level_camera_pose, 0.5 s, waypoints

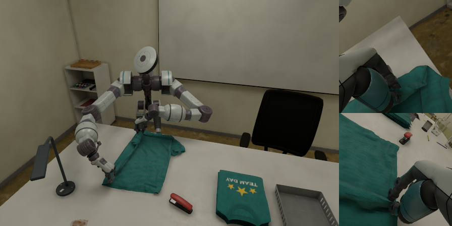R -366 995 929, 0 100 0, 91 0 -42, 0, tips 24 53 151, 38 66 154, 5 63 153. L -223 981 1431, 1 100 -1, 99 -1 -16, 0, tips 21 -50 151, 28 -69 154, 6 -66 152. Base. Camera 1051, 1 49 87, 100 -1 0
R409749482500600500591500458000t500500500i500500500m500500500 L444745608501600499599499484000t500500500i500500500m500500500 B500500500

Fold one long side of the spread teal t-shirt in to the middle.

R410752482500600500591500459000t502526488i491483491m502492496 L447750607501600499599499485000t504474489i501521491m501506497
